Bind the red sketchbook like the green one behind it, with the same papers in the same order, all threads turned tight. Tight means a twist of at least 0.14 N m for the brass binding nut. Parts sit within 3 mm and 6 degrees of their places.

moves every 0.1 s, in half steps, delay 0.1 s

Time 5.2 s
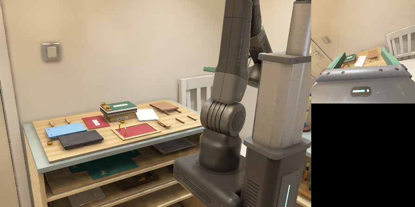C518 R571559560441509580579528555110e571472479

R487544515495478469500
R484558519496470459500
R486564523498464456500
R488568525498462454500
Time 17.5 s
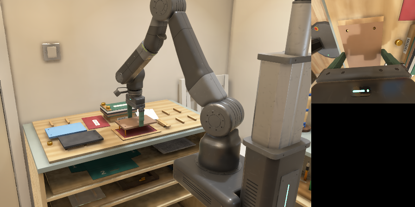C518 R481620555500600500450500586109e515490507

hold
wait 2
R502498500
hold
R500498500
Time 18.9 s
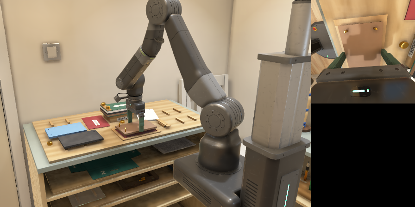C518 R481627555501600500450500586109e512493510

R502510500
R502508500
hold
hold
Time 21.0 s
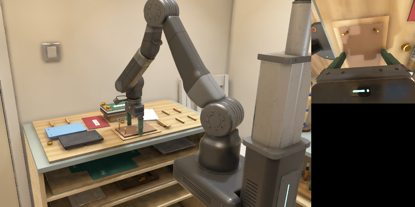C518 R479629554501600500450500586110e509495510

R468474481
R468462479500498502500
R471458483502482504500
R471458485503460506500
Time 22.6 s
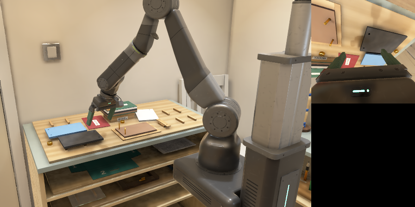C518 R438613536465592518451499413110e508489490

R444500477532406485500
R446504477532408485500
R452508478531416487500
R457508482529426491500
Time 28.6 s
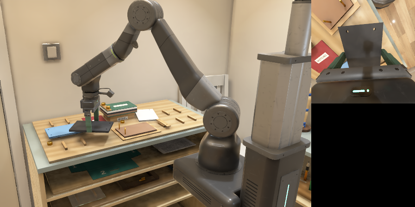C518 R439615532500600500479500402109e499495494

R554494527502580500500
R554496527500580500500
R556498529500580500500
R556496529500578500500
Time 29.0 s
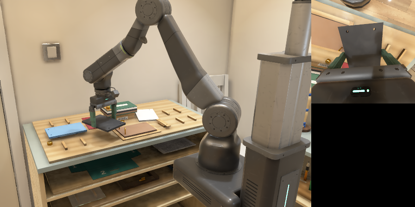C518 R450614538500600500427500431109e505492497

R556496527500578500500
R556498527500580500500
R556496527500580500500
R556496527500580500500
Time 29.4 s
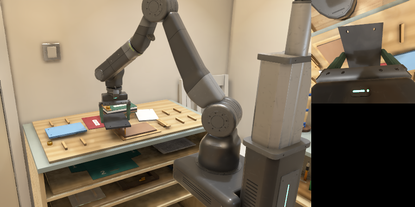C518 R462614545500600500401500485109e511490500

R556498527500580498500
R556498527500580498500
R554498529502580500500
R554502527502578500500
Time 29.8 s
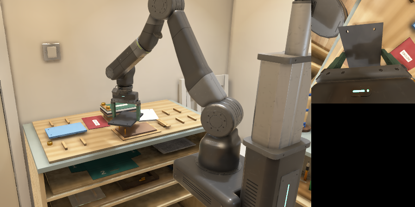C518 R472614550500600499407501537109e514488502

R550506525500570500500
R542508520500560500500
R531508515502544500500
R519508510502528500500
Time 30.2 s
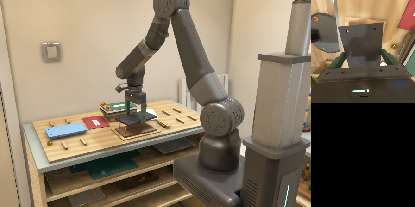C518 R483616556500600500442500581109e519488506

R510504503500514500500
hold
R502498498
hold
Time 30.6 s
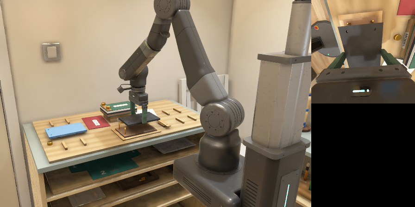C518 R485617557500600500450500586109e519488507

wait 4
R491498491
R479498486
R481502486
R489504491
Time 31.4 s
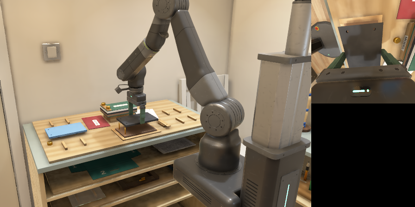C518 R482617556500600500449500586109e518488506

R496508496
R500510498
R502510500
R502510500
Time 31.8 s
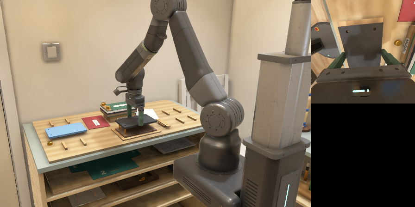C518 R481620555500600500449500586109e516490507

R502508498
R502506498
R502502498
R502500496
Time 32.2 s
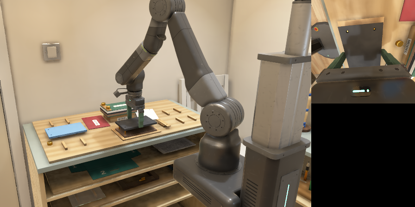C518 R481621555500600500449500586109e515490508

R502498498
R502498502
R500498502
hold
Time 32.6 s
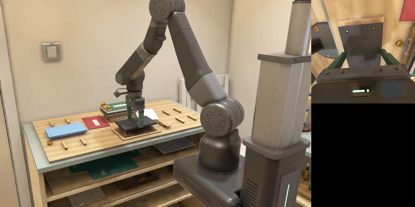C518 R481621555500600500449500586109e515490508

R500500498
R502502498
R504508498
R504516498
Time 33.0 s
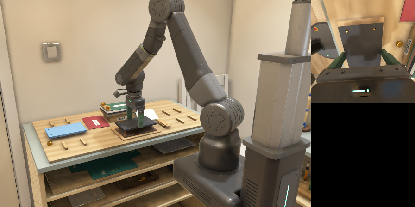C518 R481623555500600500449500586109e514491508

R502520498
R502520498
R502516498
R502508498
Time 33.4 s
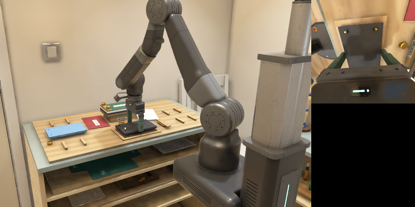C518 R481627555500600500449500586109e512493510

R500502500
hold
hold
R502498498
R502498498500500500510
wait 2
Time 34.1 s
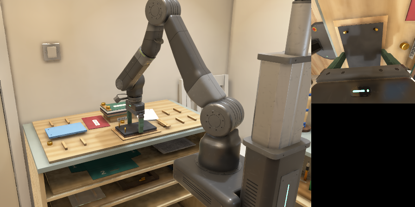C518 R481628555500600500449500586109e511494510

hold
hold
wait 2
R508498503
R515494507
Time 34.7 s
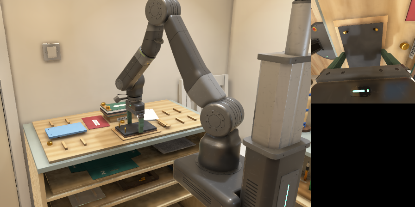C518 R481628555500600500449500586110e511493511

R525490512
R533484515
R538472520
R534462519
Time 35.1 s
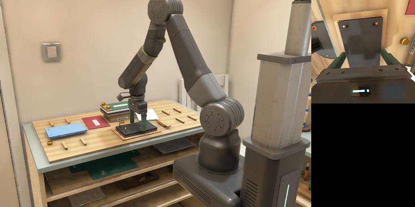C518 R485626557500600500450500586110e514492511

R523452516502486500500
R509444515502470500500
R504426520504450500500
R503412528506432501500
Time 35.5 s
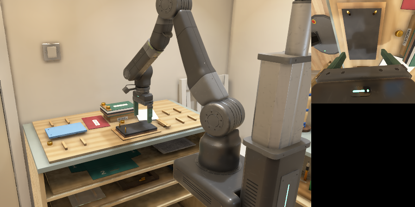C518 R490614562499600501437499578110e524486507

R503420532510416501500
R505442537514408501500
R505464539518406502500
R505478537522408500500
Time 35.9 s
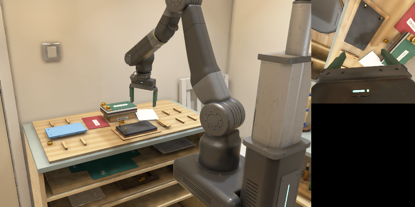C518 R490600568496600507406494533110e529482504

R505488535524408496500
R505492537527408494500
R503496536527408492500
R505498537527408488500
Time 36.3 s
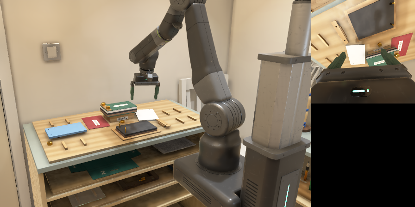C518 R491597577489597519407496464110e532481503

R505498539526408482500
R505498539526408478500
R505498539524410476500
R505498537520410474500
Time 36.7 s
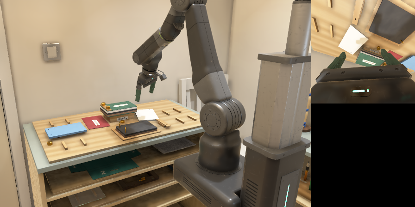C518 R491597586483594529460520411110e533482506

R503498538517408471500
R505498539515408469500
R505500539513408469500
R505498537511408469500
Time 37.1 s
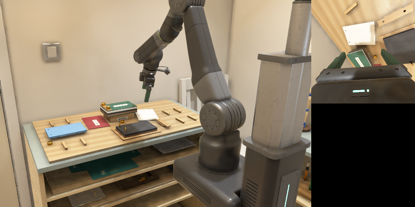C518 R492597595483594529530533410110e531485512

R505500537509408469500
R505500539509408469500
R505502539509406471500
R505504537507408472500
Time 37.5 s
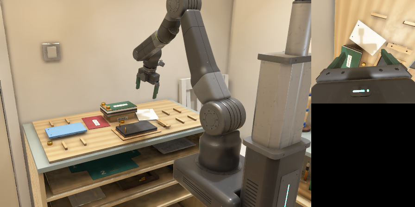C518 R492597603487596525586524454110e529489519

R505506533508416477500
R503508528508428481500
R502508520507446487500
R501506512505466492500
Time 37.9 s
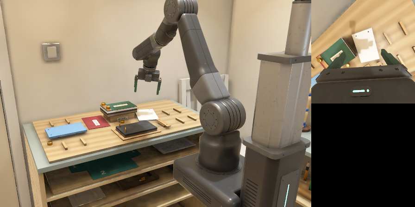C518 R493598610489597523599510506110e528492523

R502502504502484496500
hold
hold
hold
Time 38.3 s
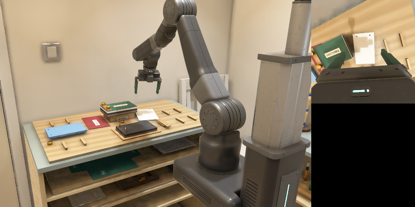C518 R493600612489597523597506522110e527493525

hold
hold
R500498498
hold
hold
R500500498
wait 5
R500514504496500500500
R499534512492500499500
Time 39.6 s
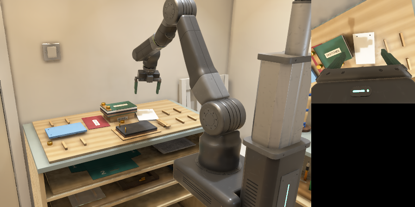C518 R493601612489597522597506522110e527494526

R497548516488500497500
R496550518486500497500
R496550518486498497500
R496552518486498497500
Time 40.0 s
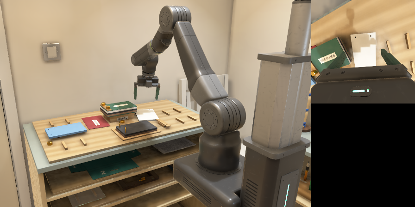C518 R492610616491599514597506522110e524501533

R496552518486500497500
R498552518486500499500
R499548516486500499500
R499544514488500497500
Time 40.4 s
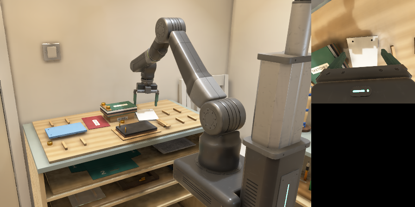C518 R491623620493600502597506522110e519515545

R497532508494500495500
R498522502500500496500
R500512498502500496500
R500508498
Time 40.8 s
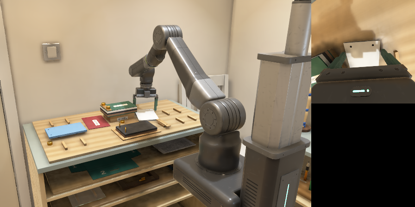C518 R491629621496600500598504521110e517520548

R496502498500500498500
R494500497500498498500
R494500497500498498500
R496500498500498496500
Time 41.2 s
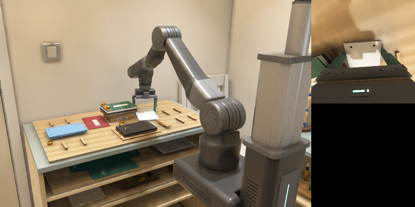C518 R490630621498600500597502522110e516521548

R498502498
R500506498502500498500
hold
hold
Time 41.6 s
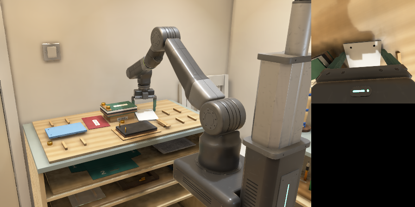C518 R489630621500600501597500523110e515521548

hold
R500502498500500500490
R500502498500500500490
R500500498500500500490
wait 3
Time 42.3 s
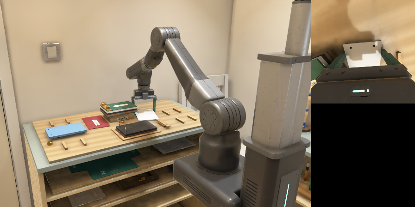C518 R489631621500600500597500523110e515521548

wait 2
R517490510
R532478519
R532446519
R519414510500502500500
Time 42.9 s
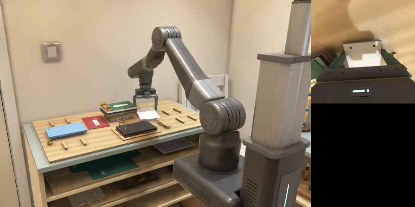C518 R493628624500600500597500523109e519519548

R509396495500516500500
R500402480498536500500
R493428465498558498500
R488458457500574498500
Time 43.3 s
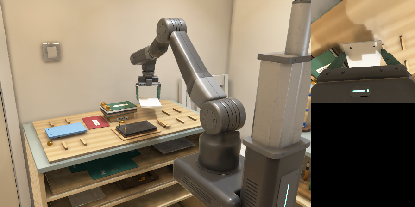C518 R495607622500600500600500504109e522509541

R486480451500580500500
R486490451500580500500
R488496451500582500500
R486498451500582500500
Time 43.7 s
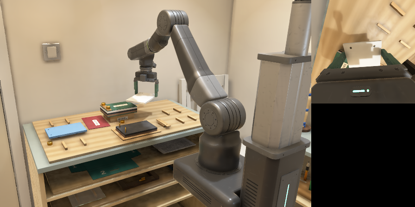C518 R492604613500600501589500454109e522504535

R488498451498582500500
R488498453498582502500
R486498451500582502500
R486496451500582500500
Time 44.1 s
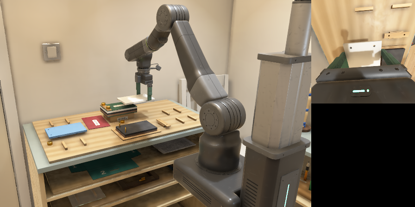C518 R489604603500600500545500411109e521499529

R486498451500582500500
R488498451500582500500
R488498451498582500500
R488498451498582500500
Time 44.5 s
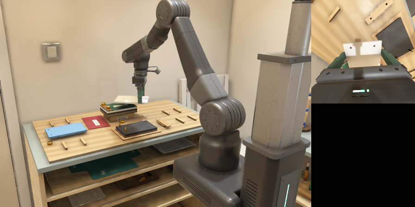C518 R486604591500600500478500403109e521494521

R486498451500582502500
R486498451502582502500
R488496451500582500500
R488498453500582500500
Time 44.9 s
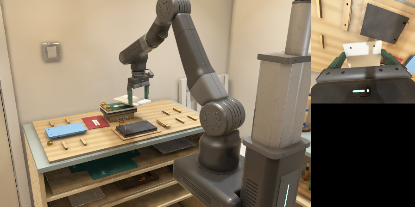C518 R483604581500600500425500434109e521491515

R488498453500582500500
R488498451500582500500
R486498451500582502500
R486498453500582502500
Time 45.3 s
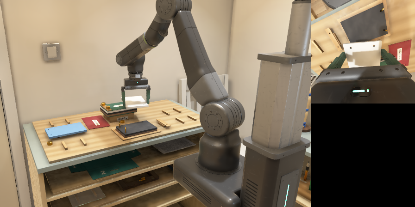C518 R480604570500600500401500489109e521488509

R488498453500582500500
R488500451500582500500
R488506451502582500500
R488516453502580500500
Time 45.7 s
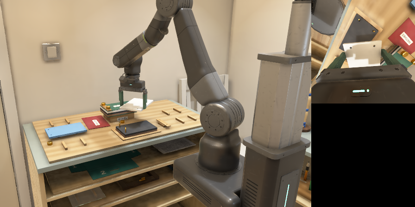C518 R477604560500600500413500549109e521486503

R490534459500572500500
R493548465500560500500
R496548480500536500500
R499536492500514500500
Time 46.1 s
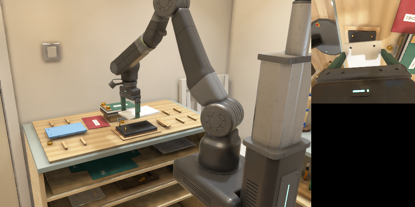C518 R475613552500600500447500585109e516488503

R502518498
hold
hold
hold
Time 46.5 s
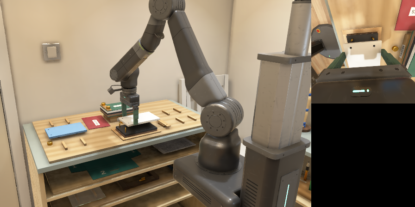C518 R475616551500600500449500586109e515489504

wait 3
R502498500
R502498500500502500500
hold
hold
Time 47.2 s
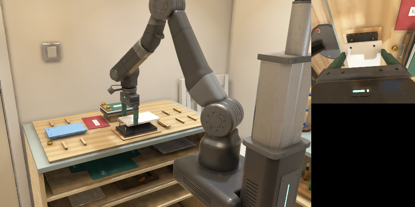C518 R475616552500600500449500586109e515489504

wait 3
R493498493
R483500488
R483502488
R491504491
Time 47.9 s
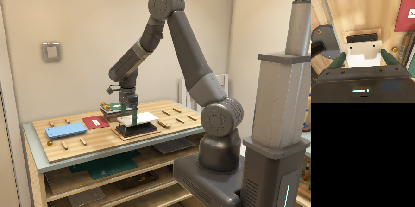C518 R472617550500600500450500586109e513489503

R498508496
R502510498
R502512500
R502512500
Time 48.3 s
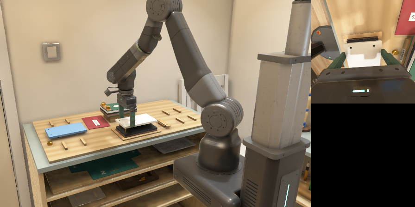C518 R471619550500600500450500586109e511491504

R502508498
R502504498
hold
R504500498
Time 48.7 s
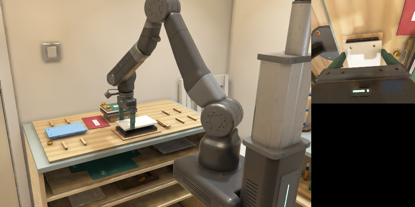C518 R471621550500600500450500586109e510491504

R504498500
hold
R500498500
hold
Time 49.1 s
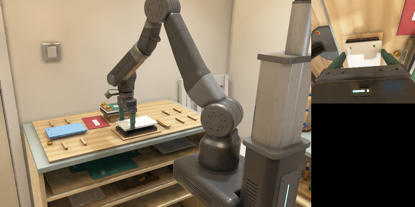C518 R471621550500600500450500586109e510491505

hold
R502502498
R504512498
R502518498
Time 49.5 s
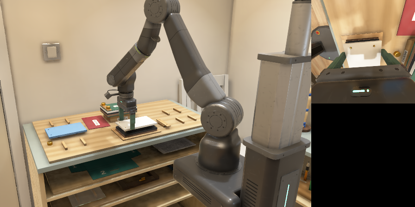C518 R471622550500600500450500586109e510492505

R502516498
R502508500
R502502500
hold
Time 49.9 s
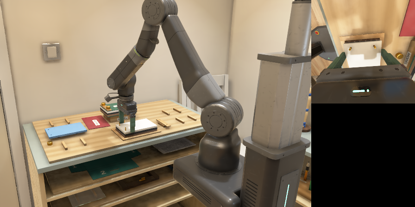C518 R471625550500600500450500586109e508493506

hold
R502500498500500500510
hold
hold
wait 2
